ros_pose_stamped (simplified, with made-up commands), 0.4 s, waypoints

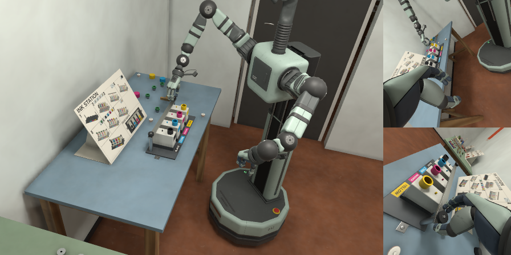R 470 -261 937, 0 0 -100, 81 59 0, 38, tips 13 14 104, 20 65 106, 5 65 106, -9 34 55. L 453 428 1012, 0 0 -100, 0 100 0, 39, tips 13 -14 105, 20 -65 105, 5 -65 105, -8 -34 56. Base. Camera 1071 1144 1864, -37 -72 -59, -91 41 7
right_pose: {position: {x: 0.4705, y: -0.2611, z: 0.9369}, orientation: {x: -0.452, y: -0.892, z: 0.000, w: 0.000}}
right_gripper: {position: 0.0382}
right_thumb: {thumb_x: 0.0128, thumb_y: 0.0138, thumb_z: 0.1044}
right_index: {index_x: 0.0196, index_y: 0.0645, index_z: 0.1057}
right_middle: {middle_x: 0.0050, middle_y: 0.0646, middle_z: 0.1056}
right_ring: {ring_x: -0.0085, ring_y: 0.0339, ring_z: 0.0551}
left_pose: {position: {x: 0.4531, y: 0.4282, z: 1.0116}, orientation: {x: 0.002, y: 1.000, z: 0.000, w: 0.001}}
left_gripper: {position: 0.0386}
left_thumb: {thumb_x: 0.0132, thumb_y: -0.0138, thumb_z: 0.1047}
left_index: {index_x: 0.0197, index_y: -0.0650, index_z: 0.1053}
left_middle: {middle_x: 0.0053, middle_y: -0.0650, middle_z: 0.1051}
left_ring: {ring_x: -0.0082, ring_y: -0.0336, ring_z: 0.0556}
base: {forward: 0.0000, left: 0.0000, turn_left: 0.000}

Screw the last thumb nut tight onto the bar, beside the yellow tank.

right_pose: {position: {x: 0.4711, y: -0.2625, z: 0.9369}, orientation: {x: -0.008, y: -1.000, z: 0.000, w: 0.000}}
right_gripper: {position: 0.0387}
right_thumb: {thumb_x: 0.0129, thumb_y: 0.0139, thumb_z: 0.1045}
right_index: {index_x: 0.0196, index_y: 0.0647, index_z: 0.1058}
right_middle: {middle_x: 0.0049, middle_y: 0.0647, middle_z: 0.1055}
right_ring: {ring_x: -0.0085, ring_y: 0.0340, ring_z: 0.0545}
left_pose: {position: {x: 0.4538, y: 0.4283, z: 1.0113}, orientation: {x: 0.002, y: 1.000, z: 0.001, w: 0.001}}
left_gripper: {position: 0.0382}
left_thumb: {thumb_x: 0.0134, thumb_y: -0.0137, thumb_z: 0.1046}
left_index: {index_x: 0.0197, index_y: -0.0655, index_z: 0.1053}
left_middle: {middle_x: 0.0051, middle_y: -0.0651, middle_z: 0.1052}
left_ring: {ring_x: -0.0082, ring_y: -0.0336, ring_z: 0.0557}
base: {forward: 0.0000, left: -0.0001, turn_left: 0.000}
